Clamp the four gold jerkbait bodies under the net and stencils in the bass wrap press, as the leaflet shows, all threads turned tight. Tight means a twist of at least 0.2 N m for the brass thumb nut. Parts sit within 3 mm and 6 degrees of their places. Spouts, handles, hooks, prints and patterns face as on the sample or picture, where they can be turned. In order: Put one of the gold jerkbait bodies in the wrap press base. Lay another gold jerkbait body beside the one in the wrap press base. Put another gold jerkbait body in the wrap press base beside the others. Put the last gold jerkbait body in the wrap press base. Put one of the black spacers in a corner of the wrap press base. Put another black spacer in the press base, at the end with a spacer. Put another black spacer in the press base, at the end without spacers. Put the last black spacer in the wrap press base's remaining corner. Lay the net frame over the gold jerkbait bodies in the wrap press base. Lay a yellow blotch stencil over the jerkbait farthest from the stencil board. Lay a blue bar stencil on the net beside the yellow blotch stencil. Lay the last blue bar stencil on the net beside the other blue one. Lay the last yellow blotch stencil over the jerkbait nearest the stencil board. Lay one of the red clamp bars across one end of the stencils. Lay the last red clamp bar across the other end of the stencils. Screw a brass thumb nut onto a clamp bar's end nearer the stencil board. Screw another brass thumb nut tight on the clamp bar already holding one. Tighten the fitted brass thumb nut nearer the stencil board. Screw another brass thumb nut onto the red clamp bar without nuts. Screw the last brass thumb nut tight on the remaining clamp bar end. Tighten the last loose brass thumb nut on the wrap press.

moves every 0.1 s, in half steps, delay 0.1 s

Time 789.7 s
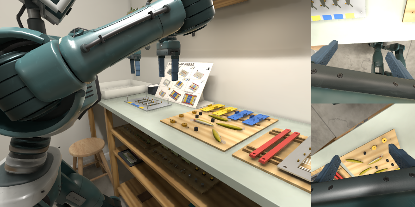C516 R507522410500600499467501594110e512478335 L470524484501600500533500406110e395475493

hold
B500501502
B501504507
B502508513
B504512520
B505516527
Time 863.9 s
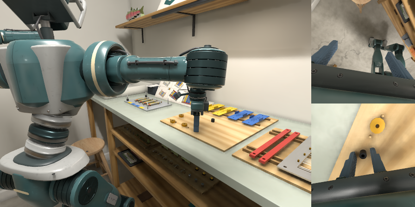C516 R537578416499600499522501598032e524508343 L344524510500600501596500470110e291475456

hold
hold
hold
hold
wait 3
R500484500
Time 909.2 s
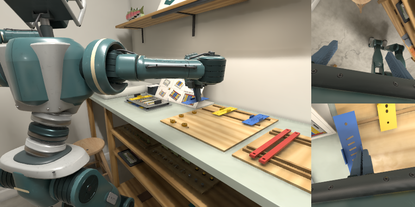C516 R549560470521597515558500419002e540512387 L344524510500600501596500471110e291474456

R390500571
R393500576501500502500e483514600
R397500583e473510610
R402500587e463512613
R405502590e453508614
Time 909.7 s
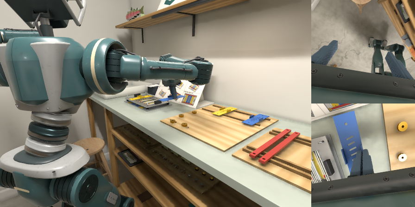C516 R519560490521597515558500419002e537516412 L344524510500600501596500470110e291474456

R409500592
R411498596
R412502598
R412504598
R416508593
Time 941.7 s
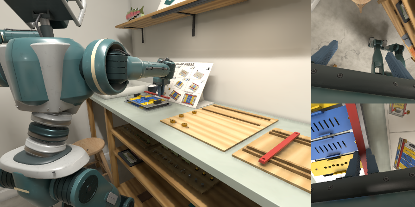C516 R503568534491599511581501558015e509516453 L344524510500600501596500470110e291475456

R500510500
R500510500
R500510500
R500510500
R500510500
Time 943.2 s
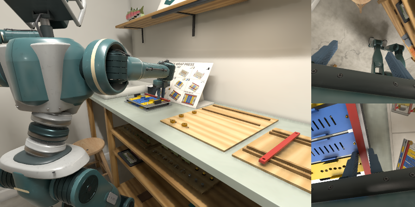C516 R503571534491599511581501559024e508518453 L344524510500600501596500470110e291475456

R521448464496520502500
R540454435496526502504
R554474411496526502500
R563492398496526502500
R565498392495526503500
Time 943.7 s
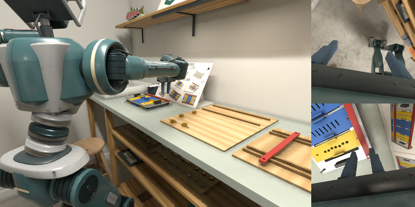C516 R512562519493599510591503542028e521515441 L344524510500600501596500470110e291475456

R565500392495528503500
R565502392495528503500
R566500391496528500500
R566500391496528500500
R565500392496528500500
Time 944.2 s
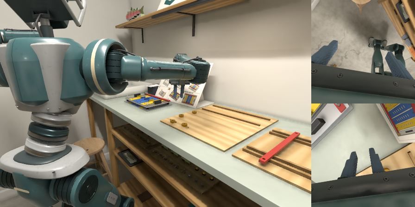C516 R529562490494599508598504517028e537516413 L344524510500600501596500470110e291475456

R563502393495528503500
R566500394495528503500
R566500394496526500500
R566500394496526500500
R565500392496528500500
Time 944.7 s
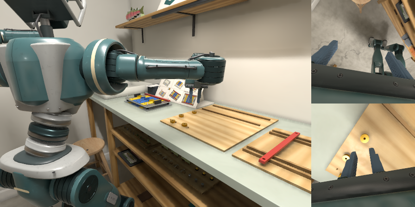C516 R547562462495600506600506492028e540512386 L344524510500600501596500470110e291475456

R566500394496528500500
R564500395496528500500
R566500394497528499500
R565500392497528499500e476480434
R565500392496528500500e477488444
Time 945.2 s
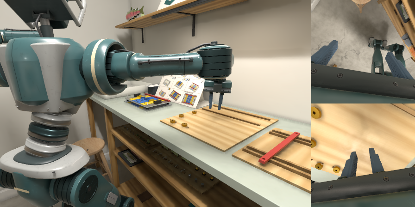C516 R564562433496600505594505466028e536505364 L344524510500600501596500470110e291475456

R565500392496528500500
R565500392497528499500
R565500392496528497500
R566500394496528497500
R566500394497528499500
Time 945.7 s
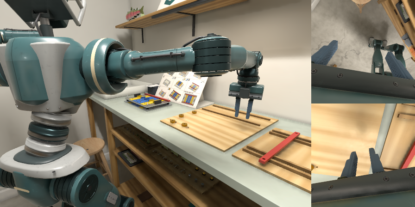C516 R582562404498600502582503442028e529501351 L344524510500600501596500471110e291474456

R564504395497528499500
R560510397497526499500
R553522412496526497500
R539538438496524497500e505514509
R524542464496520497500
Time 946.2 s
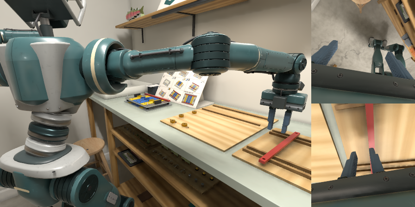C516 R598565379499600501565502424028e528500350 L344524510500600501596500470110e291474456

R510534485499514498500
R503522496
R500510500500502500500
hold
hold
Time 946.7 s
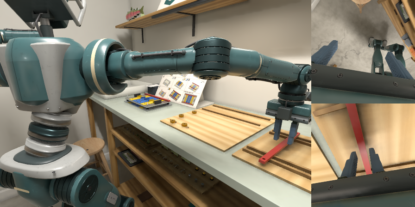C516 R600572375499600500558501418028e530503351 L344524510500600501596500470110e291475456

R500508500
R500518500
R500522500
R500518500
hold
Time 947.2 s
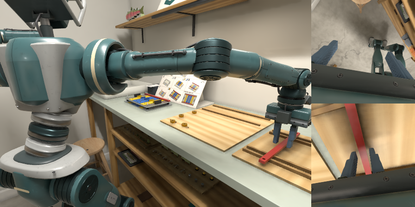C516 R600575375499600500558501418028e530503352 L344524510500600501596500470110e291475456

hold
R500500500
R500500500500500500480
hold
R500502500
hold
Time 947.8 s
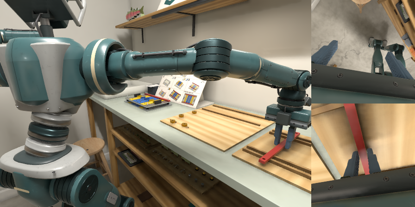C516 R600576375499600500558501419016e530503352 L344524510500600501596500470110e291475456

hold
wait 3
R500484500
R497462504500502500500
R481438519500514500500
R461428541500526500500
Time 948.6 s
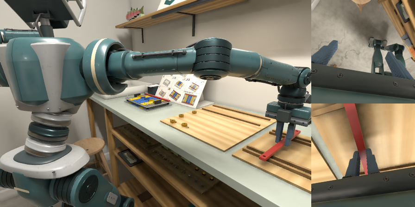C516 R600572376499600500558501418015e530502351 L344524510500600501596500470110e291475456

R439446567500530500500e480484472
R421474586500528500500e482492476
R413492595500528500500e491496487
R409498597501528502500
R408500600501528502500
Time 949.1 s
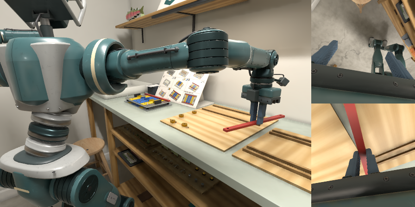C516 R583561394500600499536499407015e525499345 L344524510500600501596500471110e291475456

R408500600503528501500
R410502599503528501500
R409502597501528502500e524520532
R410502599501528502500
R410500599501528502500
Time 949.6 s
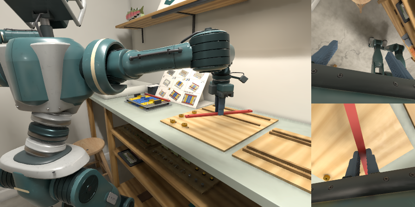C516 R558561419500600500510500401015e529500350 L344524510500600501596500470110e291474456

R409500597501528502500
R409500597500528500500
R409500597500528500500
R409500597501528502500
R409500597501528502500
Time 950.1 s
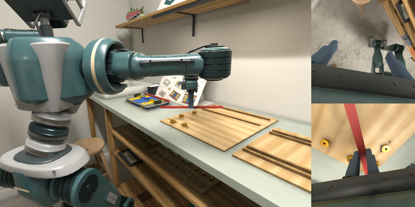C516 R534561445500600499485500401015e538507370 L344524510500600501596500471110e291474456

R409500597501528502500
R411500596500530500500
R411500596500530500500
R409500597500528500500e477522626
R409500597501528502500e466514623
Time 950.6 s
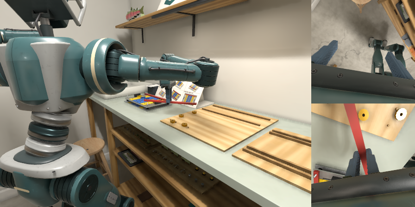C516 R510561471500600499460499408015e539517402 L344524510500600501596500470110e291474456

R409500597503528501500
R411500596502528499500
R411500596500526500500
R411500596501526502500
R418500588503524501500
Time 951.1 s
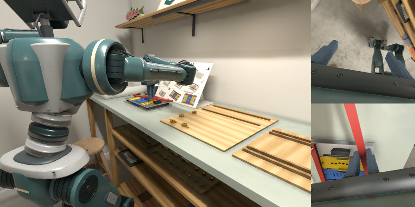C516 R486561496500600499438499422015e526520434 L344524510500600501596500470110e291475456

R426500578502520499500e418518576
R434504572502518499500e405554565
R441514564501518502500e397570553
R454520550501518502500e411558537
R476522527500516500500e439544517
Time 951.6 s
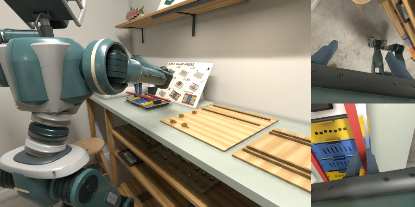C516 R466562517500600499424499435015e502529454 L344524510500600501596500470110e291475456

R492520511500510500500e468532504
hold
hold
R502500499
hold
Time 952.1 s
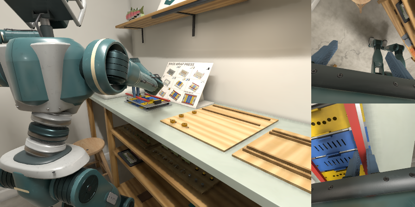C516 R463566521499600499419499441015e493535457 L344524510500600501596500470110e291475456

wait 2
R500502500
R500508500502502499500
R500512500
R500512500
R500510500
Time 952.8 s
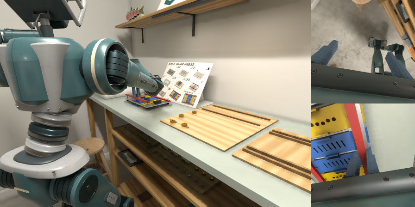C516 R463568521500600500419500442015e494536456 L344524510500600501596500470110e291475456

R500510500
R500510500
R500510500
R500510500
R500512500
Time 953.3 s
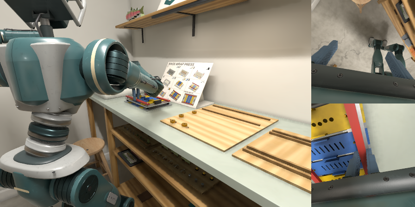C516 R463571521500600500419500442015e494537455 L344524510500600501596500470110e291475456

R500510500
R500508500
R500506500
hold
hold
R500502500500500500510
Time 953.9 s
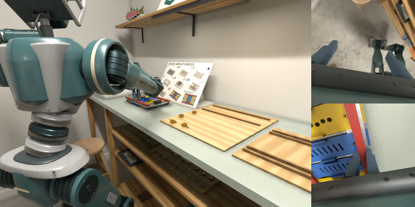C516 R463573521500600500419500442015e494538455 L344524510500600501596500470110e291475456

R500502500500500500509
hold
hold
R500492500
R500476500
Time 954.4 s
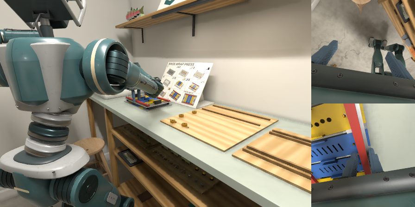C516 R463573521500600500419500442024e494538455 L344524510500600501596500470110e291475456

R503460494500486500500
R512454480500456500500
R530456459500432500515e558474480
R551470427500424500500e600464450
R568484402500420500500e624450426
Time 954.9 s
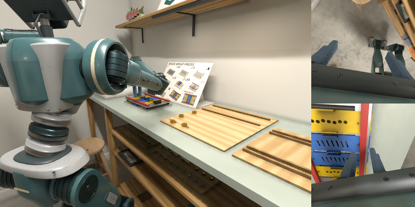C516 R467563515500600501444500417035e500534454 L343524510500600501596500470110e291475456

R574496392498414501500e622442409
R573500390498410501500e606450397
R572502389498408501500e588466389
R573502388498408501500
R574500389497408499500
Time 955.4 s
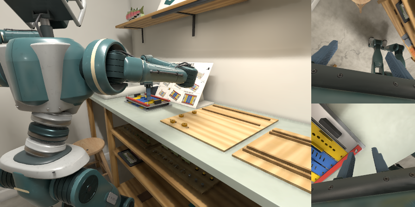C516 R486562486500600501521501402039e529522429 L344524510500600501596500471110e291475456

R575500391499406498500
R575500391500406500500
R573500390498408501500
R573500390497408499500
R574500392499408498500
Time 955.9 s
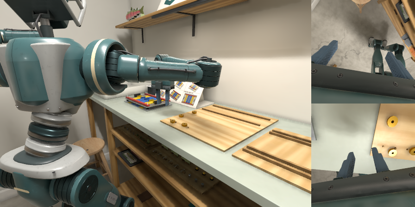C516 R506562457499600500587501451039e540516394 L344524510500600501596500470110e291475456

R574502392500410500500
R570508398500412500500
R561520410500414500500
R547532431497420499500
R530540459499432498500
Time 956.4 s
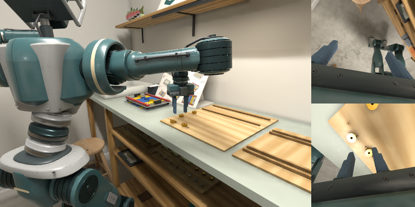C516 R524565431499600500596501529039e533501358 L344524510500600501596500470110e291475456

R515540481500448500500
R507532492500468500500
R503520496500484500500
hold
hold
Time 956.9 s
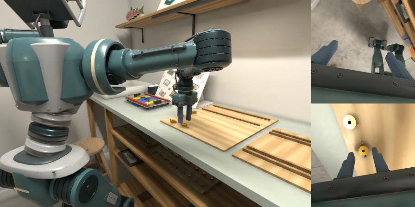C516 R527573427498600500580501559039e531498354 L344524510500600501596500470110e291475456

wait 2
R501510502499498498500
R500520504
R499522503
R500518500
hold
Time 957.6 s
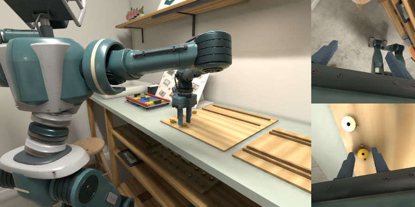C516 R527576427499600499580501560039e532499355 L344524510500600501596500470110e291475456

R500504500
hold
R500500500500500500476
hold
R500500500
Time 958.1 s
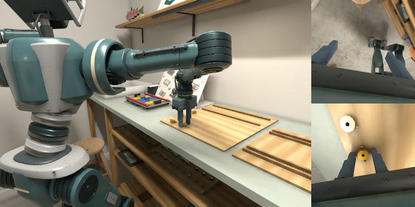C516 R527578427499600499580501560032e532499356 L344524510500600501596500470110e291475456

hold
hold
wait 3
R500482500
R499462503500496500500
R498442513500470500500
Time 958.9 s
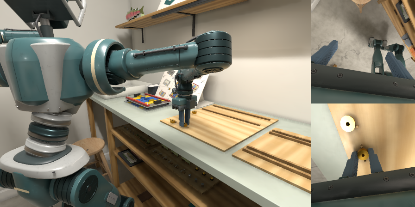C516 R527576427499600499580501560024e532499355 L344524510500600501596500470110e291475456

R495432532500442500500
R490442569500424500500
R486460605500418500500
R485480624500420500500
R483494629500422500500e528562640
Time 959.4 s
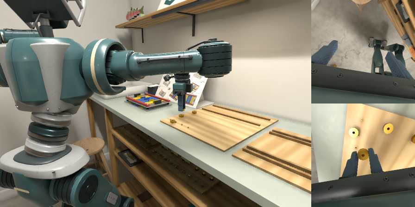C516 R525562441499600500540501592024e537505367 L344524510500600501596500471110e291475456

R482500630500424500500e511552642
R483500632502424499500e496536641
R482502630502422499500
R482502630502422499500
R482502630502424499500
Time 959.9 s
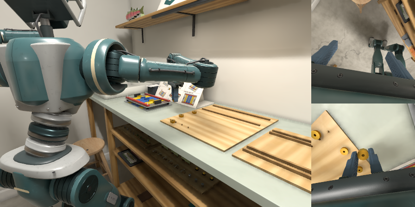C516 R520561476499600499469501595024e539518404 L344524510500600501596500470110e291475456

R483502629502424499500
R484504627502432499500
R487506619502440499500
R489512593502446499500
R493518563502450499500
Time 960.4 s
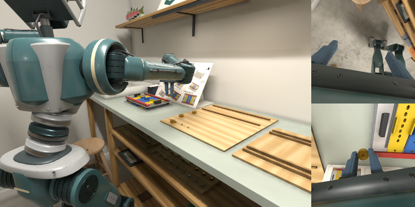C516 R515561509499600498418500557024e525518436 L344524510500600501596500470110e291475456

R500520534504462498500
R502518512502478499500
R503512501500490500500
R500504500
hold
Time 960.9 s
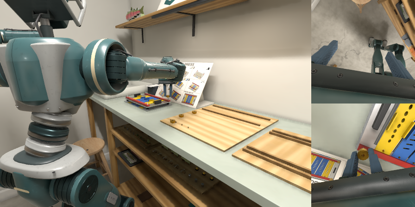C516 R514566518500600499405500531024e519518443 L344524510500600501596500470110e291475456

hold
R500502500
R500506500502500499500
R500508500
R500510500
R501510502
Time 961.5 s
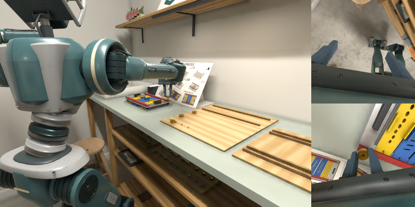C516 R514567518500600500405500530024e519519443 L344524510500600501596500470110e291475456

R500512500
R500510500
R500510500
R501506502
hold
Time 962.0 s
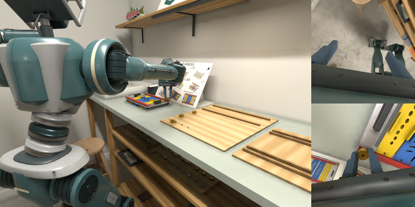C516 R514569518500600500405500531024e519520443 L344524510500600501596500470110e291475456

hold
hold
R501504502501546502500
R501504502501590502500
R501504502500608500500
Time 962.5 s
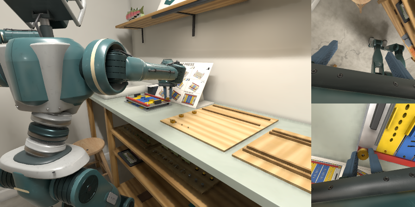C516 R514569518500600500414500550024e519520443 L343524510500600501596500470110e291475456

R501504502500610500500
R501504502502610499500
R501504502502610499500
R501504502501610502500
R501504502501610502500
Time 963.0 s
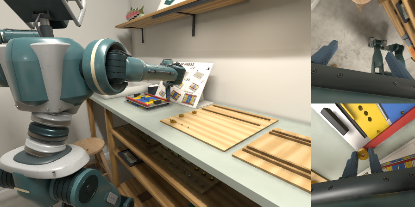C516 R514569518500600500495500600024e518521443 L344524510500600501596500470110e291475456

R501504502502610499500
R501504502502610499500
R501504502500610500500
R501504502500610500500e495514498
R501504502502610499500
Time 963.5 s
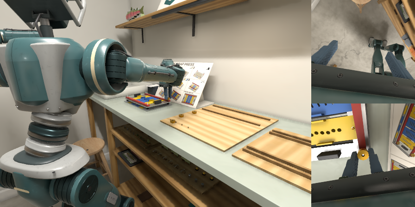C516 R514569518500600500581500558024e518522443 L344524510500600501596500470110e291475456

R501504502502612499500
R501504502500612500500
R501504502500610500500
R501504502502610499500
R501504502502610499500
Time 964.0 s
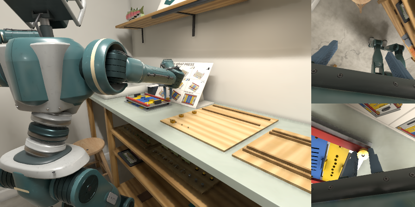C516 R514569518500600499593500463024e517525444 L343524510500600501596500470110e291475456

R501504502502610499500
R501504502501610502500e494516501
R501504502501610502500
R501504502500610500500
R501504502502610499500
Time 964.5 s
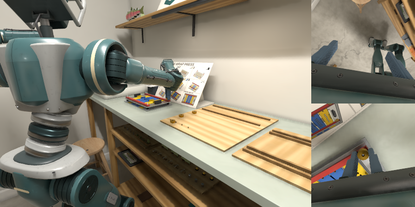C516 R514569518500600500519500402024e516528444 L344524510500600501596500470110e291475456

R501504502502610499500
R501504502500610500500
R501504502500610500500
R501504502502610499500
R501504502502604499500e489518501
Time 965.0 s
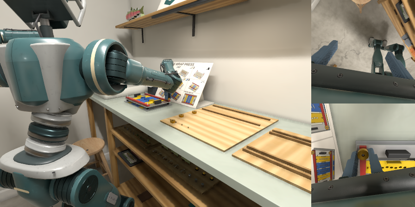C516 R514569518500600500428500431024e514530445 L344524510500600501596500470110e291475456

R501504502500566500500
R501504502500526500500
hold
hold
R500500500
hold
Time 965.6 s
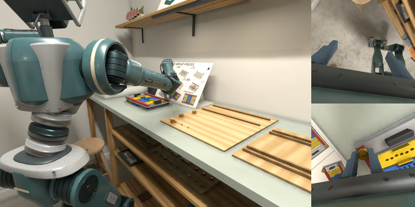C516 R514569518500600499407500464024e512532445 L343524510500600501596500470110e291475456

hold
hold
R501502502500456500510
R501502502500410500508
R501502502500392500500
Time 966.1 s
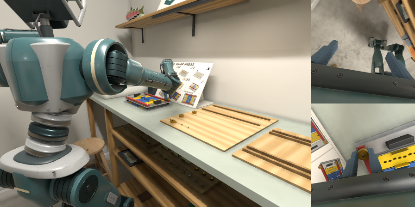C516 R514570518500600500416500445029e513532445 L344524510500600501596500470110e291475456

R500500500500390500500
R500500500500390500500
R500500500500390500500
R500500500500390500500
R500500500500388500500
